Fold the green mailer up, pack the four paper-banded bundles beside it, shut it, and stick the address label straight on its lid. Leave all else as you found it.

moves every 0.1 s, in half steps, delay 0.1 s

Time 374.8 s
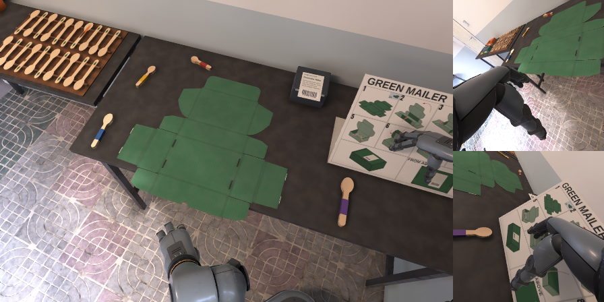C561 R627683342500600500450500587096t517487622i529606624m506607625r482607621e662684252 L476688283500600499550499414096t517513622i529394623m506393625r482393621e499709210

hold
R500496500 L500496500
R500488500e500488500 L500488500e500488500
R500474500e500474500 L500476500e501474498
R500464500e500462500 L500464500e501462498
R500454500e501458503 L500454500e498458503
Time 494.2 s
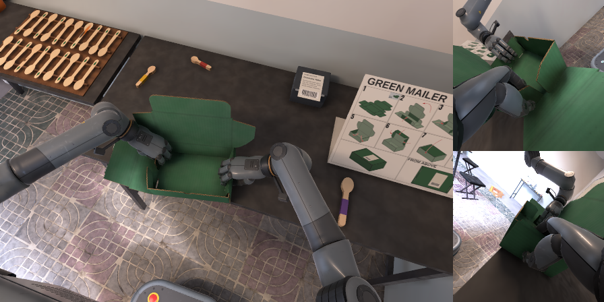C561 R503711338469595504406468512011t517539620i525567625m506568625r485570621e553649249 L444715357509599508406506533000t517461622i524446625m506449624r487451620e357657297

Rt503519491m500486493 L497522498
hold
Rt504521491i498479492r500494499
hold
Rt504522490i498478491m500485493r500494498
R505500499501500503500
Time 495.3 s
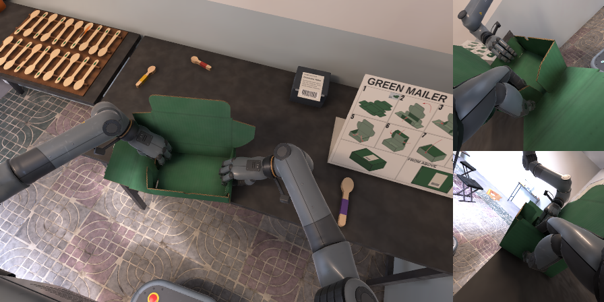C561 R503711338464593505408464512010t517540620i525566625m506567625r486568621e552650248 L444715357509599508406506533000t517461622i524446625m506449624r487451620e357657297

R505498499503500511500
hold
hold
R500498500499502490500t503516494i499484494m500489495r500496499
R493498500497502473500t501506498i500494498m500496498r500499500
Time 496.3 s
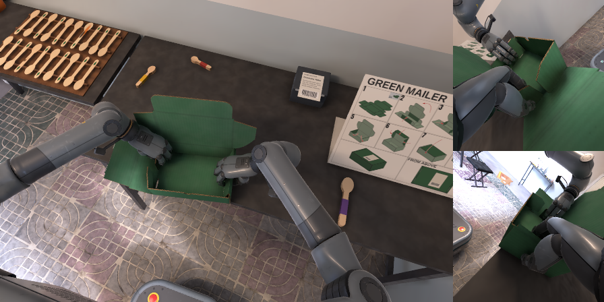C561 R501711338491600501401491513019t517533622i525568624m506568625r485570621e554644252 L444715357509599508406506533000t517461622i524446625m506449624r487451620e357657298

R486514501497500466500t500495501i500505500m500504500r500502500
R490510501499500478500t500493501i500504500m500504500r500500501 L495522497
Rt500493501r500498500
Rt500495501i500499500
Rt500498501m500499500r500499500
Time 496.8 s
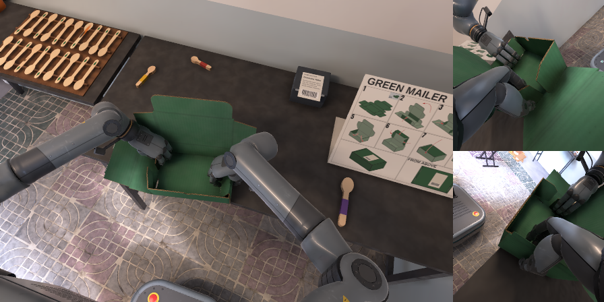C561 R499713339514599499402514513034t517523623i526573625m506574625r485572621e553641257 L444715357509599508406506533000t517461622i524446625m506449624r487451620e357657298

R501504498t501504500
R501504498t501508499i500497500m500498500r500497500
hold
R502504497t500498500i500499500m500498500r500501500
hold
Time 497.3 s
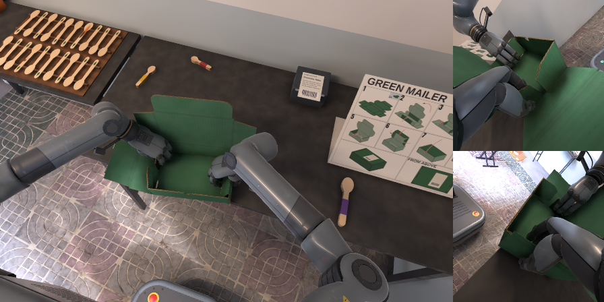C561 R499713339514599499402514513030t517525623i526571625m506573625r485570621e553641257 L444715357509599508406506533000t517461622i524446625m506449624r487451620e357657297

Rt500496500
Rt500498500
hold
R503502499499500502500t500504500i500495500r500495500
R505500499500500507500
R505498499501500510500t500504500i500501500r500495500
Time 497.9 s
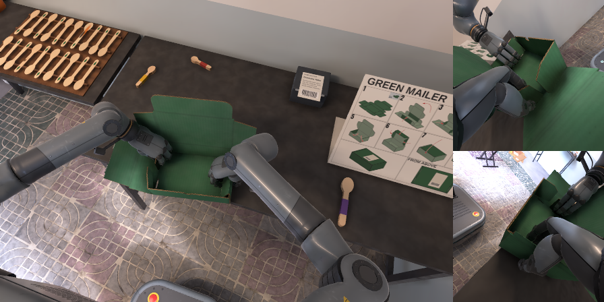C561 R499713339513599499402513513032t517523623i526571625m506572625r485571621e553641257 L444715357509599508406506533000t517461622i524446625m506449624r487451620e357657297

R507498500501500510500t500504500i500502500r501494500
R510498499501500514500r500499500
R511500497501500519500t500503500r500500499
R511500497501500522500t500503500
R513500498503502523500t500503500
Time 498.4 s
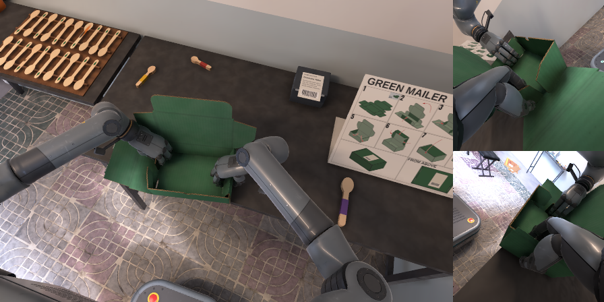C561 R501712338500600500401500512026t517528623i526571625m506571625r485569622e554643253 L444715357509599508406506533000t517461622i524446625m506449624r487451620e357657297

R510502499504502521500t500503500
R510502499502500520500t500503500r500499500
R508502498501500519500t500503500
R508502498502502517500
R507500500503500518500t500503501
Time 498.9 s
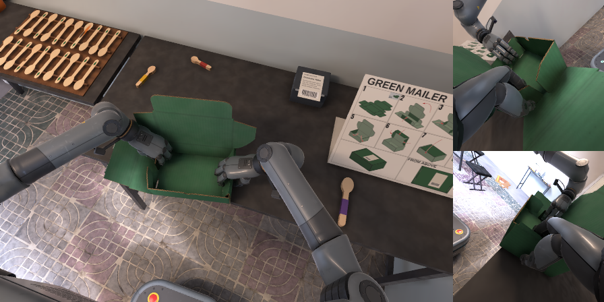C561 R502711338481598502403480512022t517533623i526572625m506572625r485571622e554646250 L444715357509599508406506533000t517461622i524446625m506449624r487451620e357657297

R508500498503500518500t500503501
R507502500501502514500t500504500
Rt500506498i500495499m500497499r500496499
Rt502520492i499486497m500493498r500494498
R503500499500500500500t504532483i498479493m500488496r501492497
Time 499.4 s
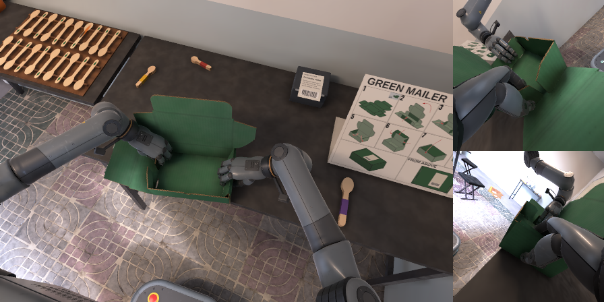C561 R503711338468595504406467512019t517536624i526571625m506572625r485572622e553649248 L444715357509599508406506533000t517461622i524446625m506449624r487451620e357657297

Rt505534481i498479493m500488496r501492498
Rt505532482i498481493
Rt505530483 L495522497
Rr500494498
Rt506530483
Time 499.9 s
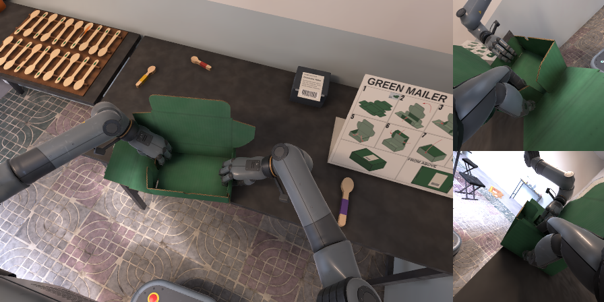C561 R503711338468595504406468512007t517542622i525565623m506566623r486567621e553649248 L444715357509599508406506533000t517461622i524446625m506449624r487451620e357657297

R500500500501500503500
R500500500502500508500
R500500500503502511500e478504534
R501500498502502513500
R503498499502500513500
R503498499502500513500
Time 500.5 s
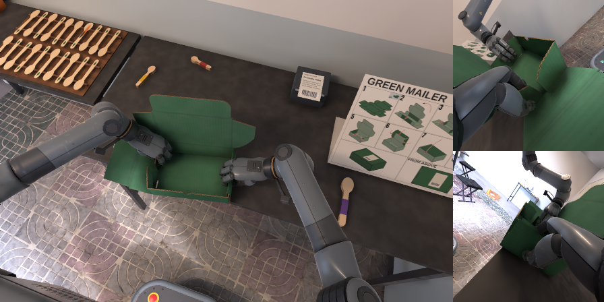C561 R503711338463593505408463512007t516541622i525565623m506566623r486567621e553649248 L444715357509599508406506533000t517461622i524446625m506449624r487451620e357657297

R503496499502500513500
R503496499
hold
hold
R496496500501500491500t503517493i499492498m500497499r500497499
R490496501498500476500t500499500i500501500m500499500r500499500
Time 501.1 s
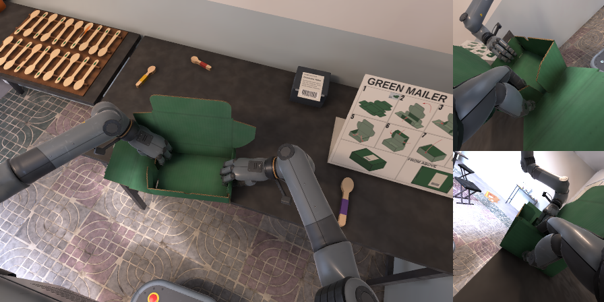C561 R503712338461592505409461512008t516540622i525565623m506565623r486567621e552650248 L444715357509599508406506533000t517461622i524446625m506449624r487451620e357657297

R485498503496500470500m500501500r500501500
R482504503497500466500t500499500i500502500m500502500r500502500
R483506502496500463500t500501499i500502500m500503500r500503500
R485506503496500463500t500502499i500503500m500503500r500504500
R485510503496500463500t500494499i501508500m500507500r499506500
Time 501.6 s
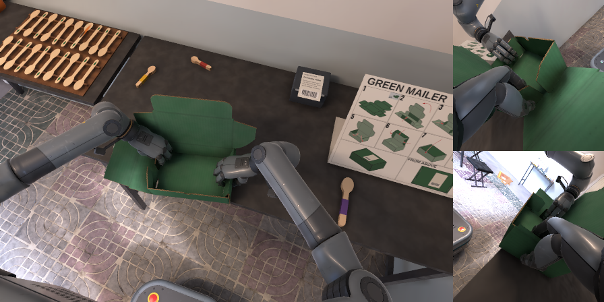C561 R501711338490600501401490513019t516532624i525567624m506568624r485569621e554644252 L444715357509599508406506533000t517461622i524446625m506449624r487451620e357657298

R487514502497500466500t500492499i501510501r500503500
R495512501499500478500t500492499m500505501r500501500
Rt500494499i500502501m500503501r500498500
R504504498499500497500t500499500i500496500
Rt500499501m500500501r500501500
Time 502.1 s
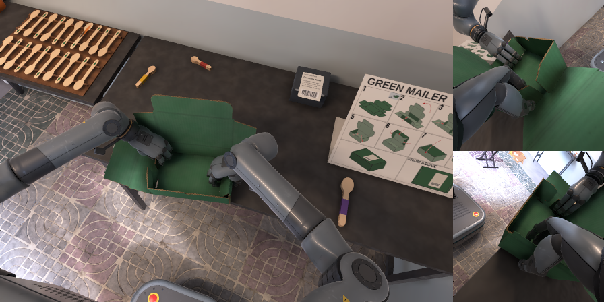C561 R499713339513599498402513513039t517521623i526578625m506576625r485573621e553641257 L444715357509599508406506533000t517461622i524446625m506449624r487451620e357657298

R501504498t500499501i500495500m500499500r500501500
Rt501504500i500498500m500498500r500499500
Rt501506499i500498500m500498499r500499500
R505500499501500505500t501507499i500497499m500497499
R507498500501500510500t500505499
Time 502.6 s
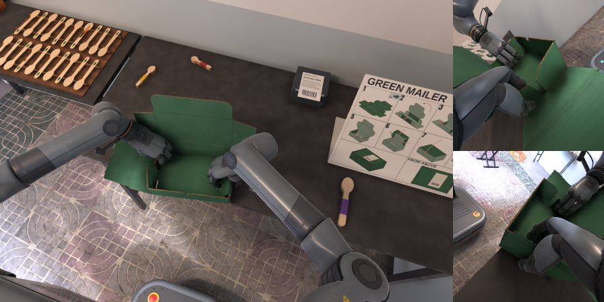C561 R499713339514599498402514512034t517524623i526573625m506575625r485573621e553641257 L444715357509599508406506533000t517461622i524446625m506449624r487451620e357657297

R507498500502500513500t500504500i500496500m500498500
R508498498502500513500t500503500m500498500
R510498499502500517500t500504500i500496500m500497500r500499500
R510500499501502522500t500506499i500494499m500496500e486510513
R511502497503502523500t500507499i500494499
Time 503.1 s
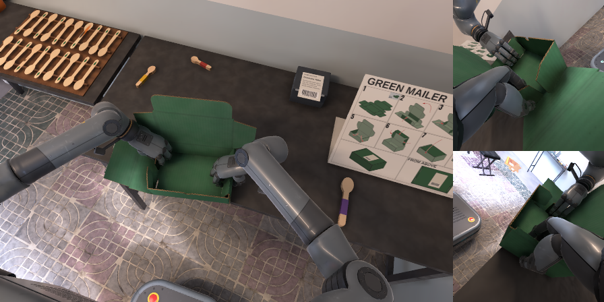C561 R500712338501600500401501512025t517529623i526571625m506572624r485572621e554642254 L444715357509599508406506533000t517461622i524446625m506449624r487451620e357657297

R511502497503500523500t501507498i499493498m500496499r500499500
R508502498502500520500t501507498i499493499m500496499
R507500500502500517500t501506498i499492498m500495499r500499500
R507500500502500517500t500506498r500499500
R508500498501500519500t500507498i499492498m500495499r500498500
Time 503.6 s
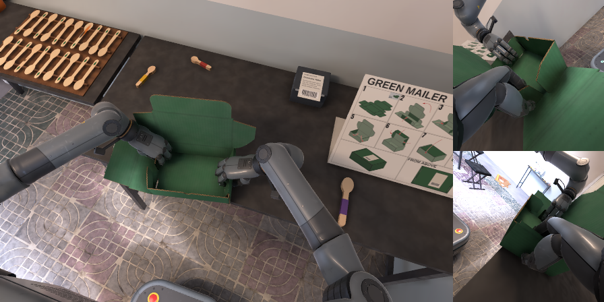C561 R502711338481598503403481513014t518536621i525566624m506567624r485571621e555645250 L444715357509599508406506533000t517461622i524446625m506449624r487451620e357657297

R508502498501500519500t501507498i499491498
R507502500501500514500t501507498i499490497m500495498r500498500
R505502499500500507500t501508498i499490497m500494498r500498500
R503500499t501508498i499489497r500498500
Rt501510497i499489497m500494498r500498500
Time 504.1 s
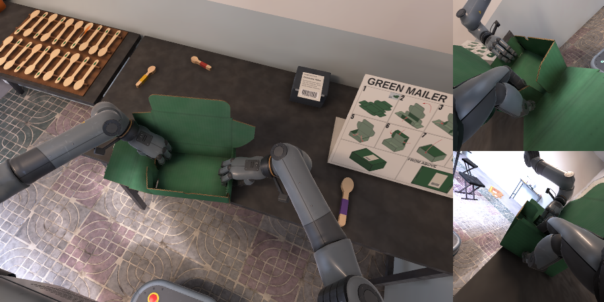C561 R503711338468595504406468512010t517539621i525565624m506566624r486568621e553648249 L444715357509599508406506533000t517461622i524446625m506449624r487451620e357657297

Rt502511496i499488496m500493498r500498500
Rt502513496i499487496r500497499
Rt502514495i499487496m500493497
hold
Rt502516494i499486495m500493497r500498500
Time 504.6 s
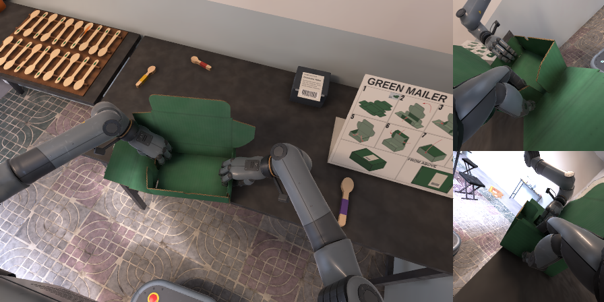C561 R503711338468595504406468512007t517539621i525563624m506564624r486566620e553648249 L444715357509599508406506533000t517461622i524446625m506449624r487451620e357657297

R503500499501500503500
R503498499500500507500t503517493i499485495m500492497
R504498500501500510500t503518492r500497499
R505498499503500511500
R505498499502500513500t503521491i499484494r500497499
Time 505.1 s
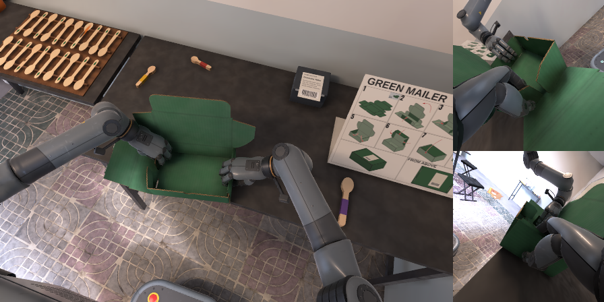C561 R503712338466594504407466512007t517539621i525562624m506563624r486565621e553649249 L444715357509599508406506533000t517461622i524446625m506449624r487451620e357657297

R506496497502500513500 L495522497
R508496498502500513500t504523489m500492496
Rt504525489i499484494 L495522497
R506494497t504526488i499483494m500492496
hold
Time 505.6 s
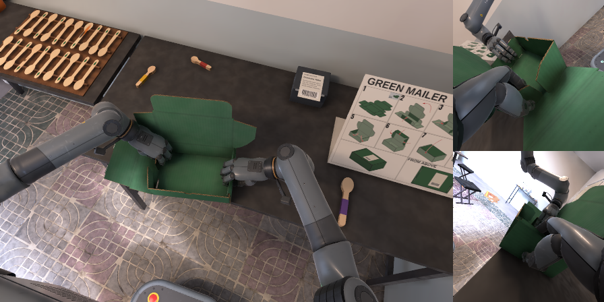C561 R503712338461592505409461512007t517538621i525562624m506562624r486565620e552650248 L444715357509599508406506533000t517461622i524446625m506449624r487451620e357657297

Rt505528486i499482493m500491496r500497499
R505494499501500503500
R503496499500500488500t506529485
R499498497499500474500
R497500498496498467500e493474540
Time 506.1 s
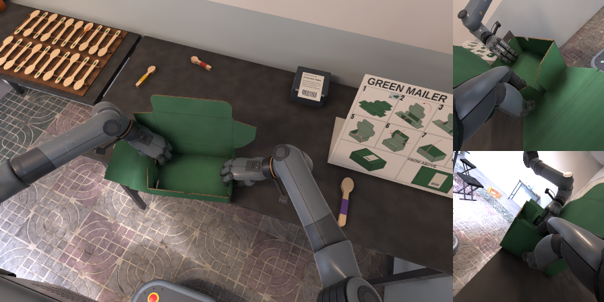C561 R503712338469595504406469513004t517540621i525560623m506561624r486564620e553649248 L444715357509599508406506533000t517461622i524446625m506449624r487451620e357657297

R494504499495500465500t505527486i498481492m500489495r500497499
R494506499496500463500
R496506502497502468500 L498522503498502503500
R503504506498508483500t505529485m500490496r500499500 L505522519498508503500
R509504512500512496500 L513522538497512501500
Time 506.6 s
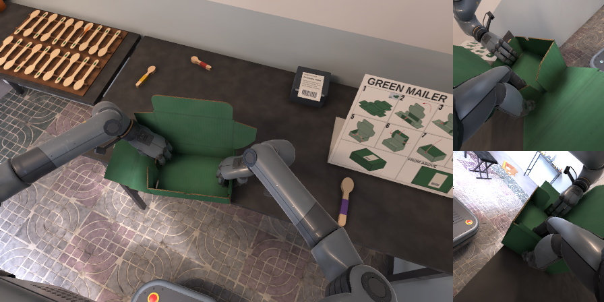C561 R502712338500600500401500514003t517540621i525559623m506560623r486562619e555642252 L445715358508599507406505534000t518461622i524446625m506449624r487451620e357657298

R512504516500512500500 L518522545497514501500
R512506516500514500500 L519520543498514503500
R510504515500514500500 L517520542498514503500
R511504513500514500500 L516520539499514502500
R510504515500514500500t506530484i499483493m500491497r500499500 L515520541499514502500
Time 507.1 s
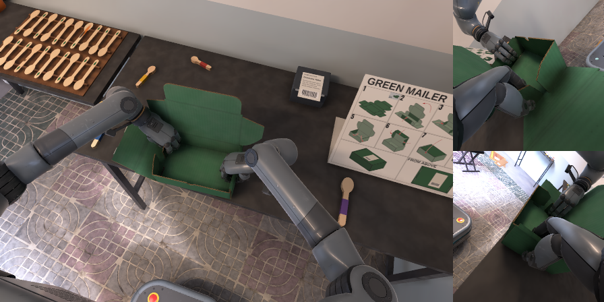C561 R505712342500600500404500528003t517540622i525559623m506560623r486562620e555642252 L451715370509599506412506547000t518461622i524446625m506449624r487451620e373654309

R509504512500512500500 L513520533499512502500
R508506507 L506518517
hold
R505506499499500497500
hold
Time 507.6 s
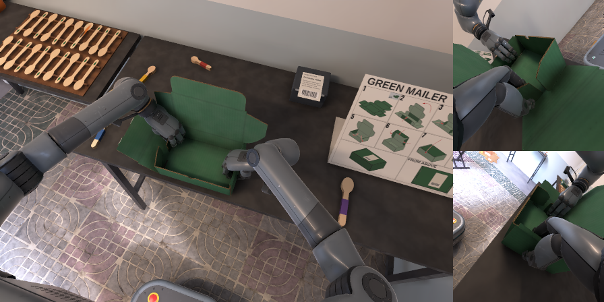C561 R506712344499600501406499533003t517540621i525559623m506561623r486562620e555642252 L452716375509600504413506550000t519458621i524444625m506447625r487449620e379652313

R504508500 Lt500492497i499508497m500504498r500501500
R504512500 L504510498t500499500i500502500m500501500r500501500
R504514500 L504506498t500501500i500499500m500499500r500499500
L504502498t500502501m500499500
R505514499 L505500496t500503500i500499499m500499499r500498499
L505496496t500504500i500499499m500498499r500498500
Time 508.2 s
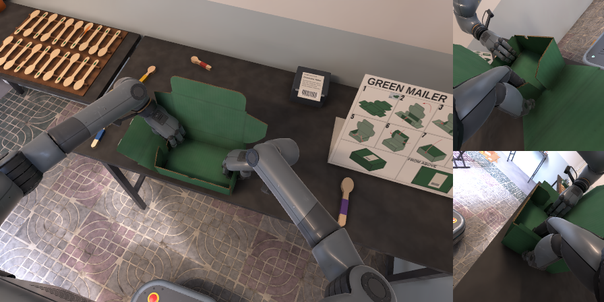C561 R506712344499600501406499533003t517540621i525559623m506560623r486562620e555642252 L452716375509599505414505551000t519458621i525441626m506444625r487448621e379652313

L504482493499498502500t499512501i501492499m500490499r499491500
R504514498 L499448486494486506500t499520502i501487499m500485500r499486500
L493422480492474509500t499521502i501484500m500485501r498482500
L491414479492470509500t499518501i501486500m500485500r498481501e485472514
L480424482493474508500t499510500m500490500
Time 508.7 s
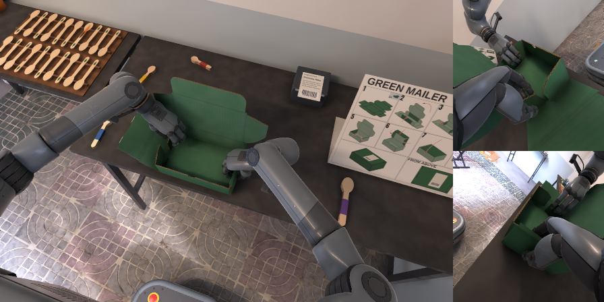C561 R506712344499600501406499533003t517540621i525559623m506560623r486562620e555642252 L452705372505600503409503542032t518477623i526429625m506430625r486433620e373651312

L451446488495484504500t499504500
L426468492
L413480494497498498500
L411482495498500496500
L411482495498500496500
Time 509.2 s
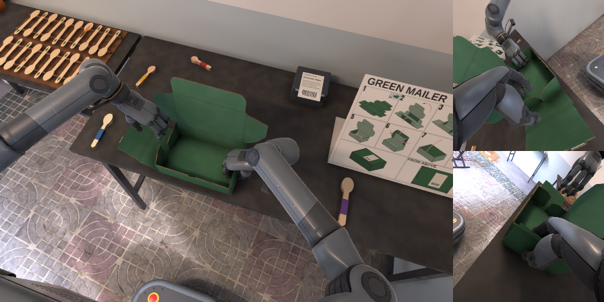C561 R506712344499600501406499533003t517540621i525559623m506560623r486562620e555642252 L437691369501600500404501530050t517487623i527420625m506420624r484420621e357645307

L426484497
L460494498498500499500
hold
L500504500
hold
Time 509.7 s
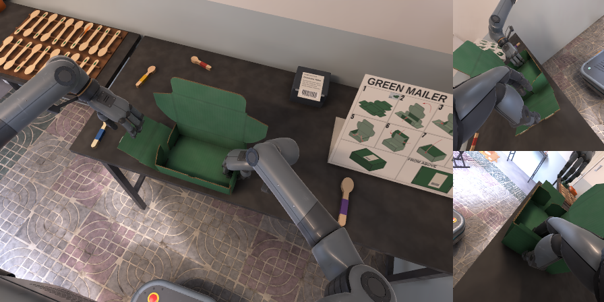C561 R506712344499600501406499533003t517540621i525559623m506560623r486562620e555642252 L422687369504600499405504530050t517487623i527420625m506420624r484420621e349643302

hold
L459514515503500506500t500501500i500499500m500499500r500499500
L419526532504500514500t500506500i501494500m500493500r499493500
L403532536504500516500t500512500i501488500m500488500r499488500
L406534536505502515500t500516500i501484500m500484500r499484500
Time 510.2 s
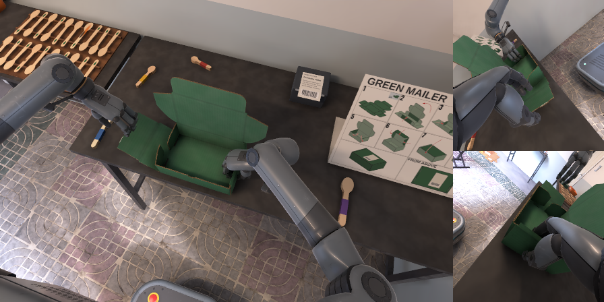C561 R506712344499600501406499533003t517540621i525559623m506560623r486562620e555642252 L414690372498600500405498530054t516488624i527418625m506418625r484418621e348641302

L416546530505500512500t500517499i502483500m500483500r499486499
L430560525504500509500t501517497i502484497m500483499r499486499
L458578513501500505500t501517494i502485494m500483495r498482496
L489584503t500518493i502484491m500485493r499485495e554522531
L518570492t500517491i502485490m500484490r498481489
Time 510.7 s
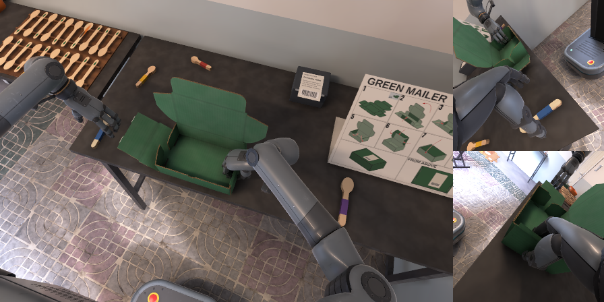C561 R506712344500600501406499533003t517540621i525559623m506560623r486562620e555642252 L393704381489599504406489531096t517514621i529393622m506392623r482394620e348642303

L537542489501500498500t500516488i502484488m500487490r498483487
L547514483498500492500t500511491i501488491m500488491
L550486481496498484500t500506494i501492494m500491493r499493494
L545462482492498474500
L541448485490500469500i500499499
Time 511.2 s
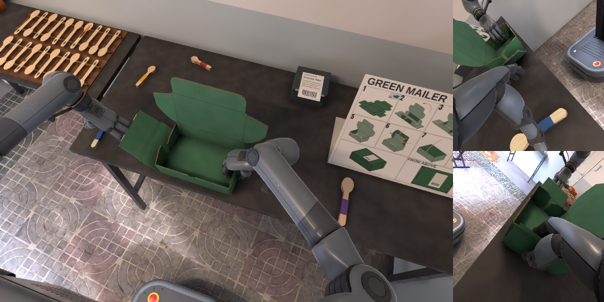C561 R506712344499600501406499533003t517540621i525559623m506560623r486562620e555642252 L402712377495600502405495531096t517536608i532371607m506371609r480371605e352646303

L548442489492500474500
L554446487495500485500
L537466491
hold
hold
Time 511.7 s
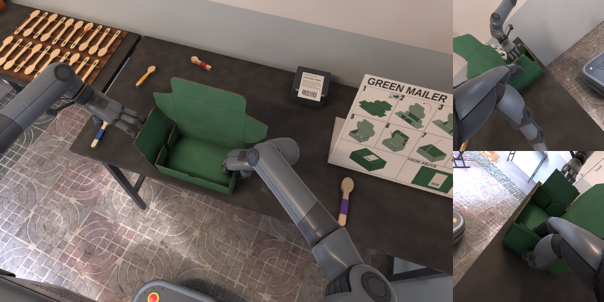C561 R506712344499600501406499533003t517540621i525559623m506560623r486562620e555642252 L415699374513599496406513531096t517537606i532370607m506369607r480370604e352646303

hold
hold
hold
L503502499
hold
Rt506530484i499483494r499498500
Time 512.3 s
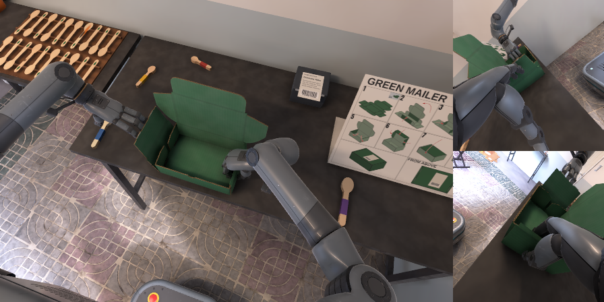C561 R506712344499600501406499533003t517540621i525559623m506560623r486562620e555642252 L415699374513599495406514531096t517537606i532370607m506369607r480370604e352646303

L501502498
hold
L503500499t500498502i500504503m500503503r500503503
L511496497t500494506i499509507m500508507r501509507
Rr499498499 L520492493t500489509i499512510m500512510r501513510
L523490492i499511509m500512509r501513509
L523490492501500498500t500488506i499512508m500512508r501512508
L523490492t500491504i498514507m500512507r501512507
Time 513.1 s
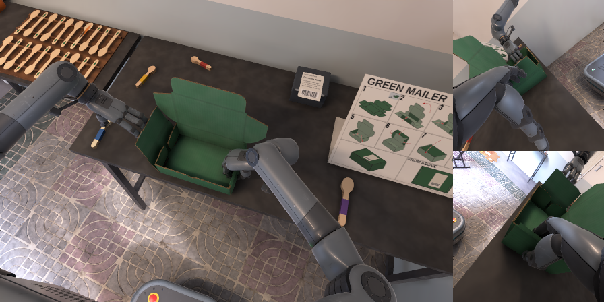C561 R506712344499600501406499533003t517540622i525559623m506560623r486561620e555642252 L419697374513599496406514531096t517528615i530381616m506381617r481382614e353646303

L525492493t500493503i499513506m500512505r501511505
L527490493t500496502i499511504m500512503r501511502
L528490491t500495503i499508502m500511501r501511500
L531492490t500495503i499509501m500512500r501512500
L532492488t500493503i499511500m500511500r501512500
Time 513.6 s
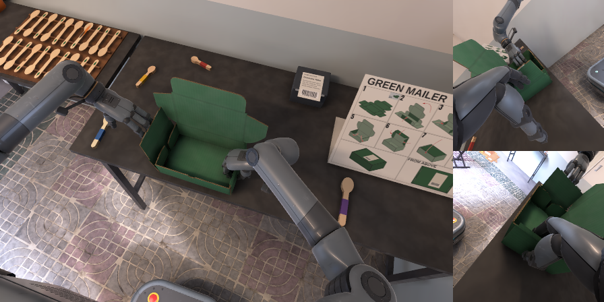C561 R506712344499600500406499533003t517540622i525559623m506560623r486561620e555642252 L426694372513599496406514531096t517517620i528400625m506400625r483400621e354647304

L533492487t500490503i499511500m500511500r501512500
L532492488t500489502i499511500m500512500r501512500e537496528
L532494488t500488501i499511500m500512500r501512500
L531496490t500489500i499511500m500512500r501512500
L531500490499500497500t500491500i499511500m500506500r500505500
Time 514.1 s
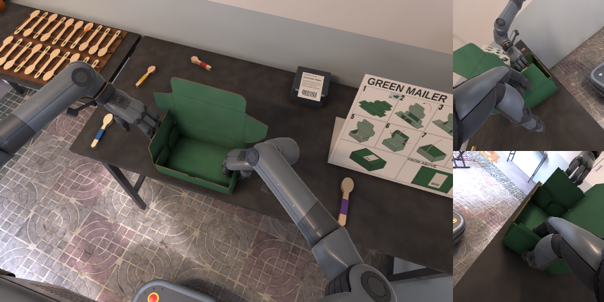C561 R506712344499600500406499533003t517540622i525559623m506560623r486561620e555642252 L434691369513599496406514531067t517502624i527417625m506419625r484420621e356647305

L529500489t500490500i500505500m500505500r500504500
L528506491498500496500t500490500i500504500
L526512492499500495500t500490500
L524518491t500489500
L523518492499498497500t500497499i500503499m500500499
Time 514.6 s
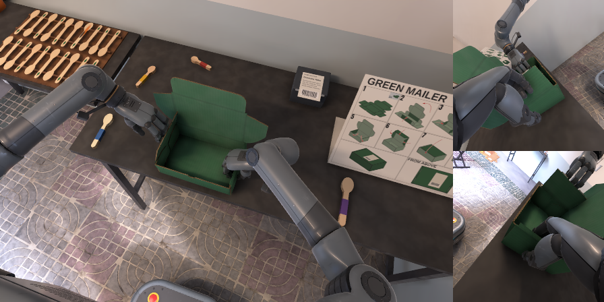C561 R506712344499600500406499533003t517540622i525559623m506560623r486561620e555642252 L442691367517598494407517531042t517486624i526428625m506429625r485427621e359649306

L515512495t500490498i499507498m500502499
Lt499497500i500499500m500498501
L503504499500500500500m500496501
Lm500495501
Lt500501500m500495501
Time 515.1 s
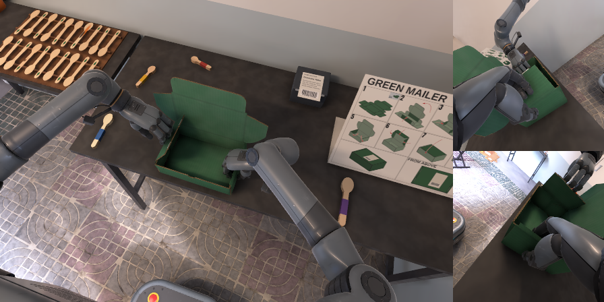C561 R506712344499600501406499533003t517540622i525559623m506560623r486561620e555642252 L445693365518598494407519530031t517478624i526429624m506431624r485427621e360650305

L505506499499500497500
L512512495498500492500m500495501
L520518493495500488500
R505514496 L526522492495500488500m500495501
L525522493496500486500
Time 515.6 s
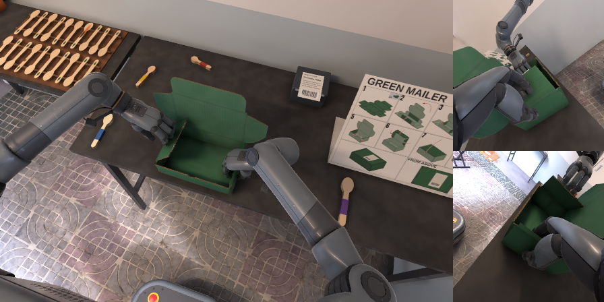C561 R506712344500600500406499533003t517540622i525559623m506560623r486561620e555642252 L447695365523597492408525530033t517479624i526430624m506428624r485427621e361652304

L524522495495500488500
L518522497496500491500i500496501
L517520498498500492500
L514520499i500496501
L513520498503500506500m500502500
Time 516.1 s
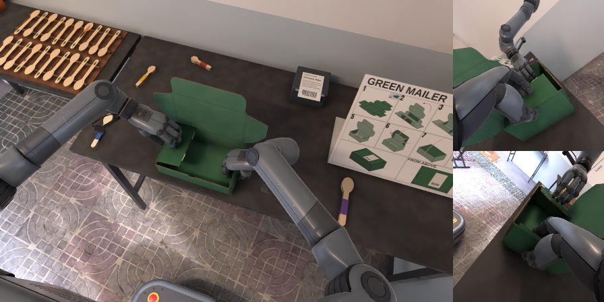C561 R506712344499600500406499533003t517540622i525559623m506560623r486561620e555642252 L453699364533594489411535529036t517479624i526429625m506425625r485427621e365656304

L511522497507500520500i500498500m500503499
Rt506531483i499484494m500492497r499499500 L508522498509498528500t500497500
R505514496 L508524498511498534500t501497500i500502500m500501500r500501500
L508526498511500537500t501494499i500504499m500501500r501506500
Rr499498499 L508528498511500534500t501492499i500506499m500501500
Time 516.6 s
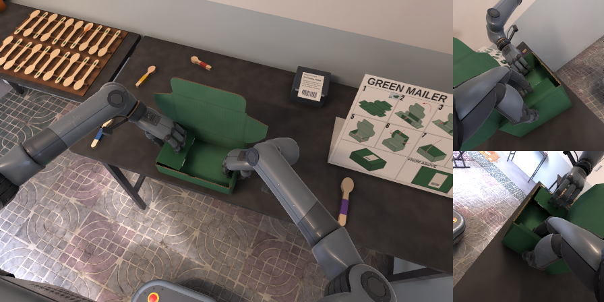C561 R506712344499600501406499533003t517540622i525559624m506560623r486561620e555642252 L454704364516599495406517531038t516481624i526426625m506427624r485428621e367654306

L506532497508498523500i500504499m500502500
L505536499505498515500t500491499
Rr499499500 L505540499505500512500
L505536499503500511500
L504522498501500505500t501494499i500499501m500499500
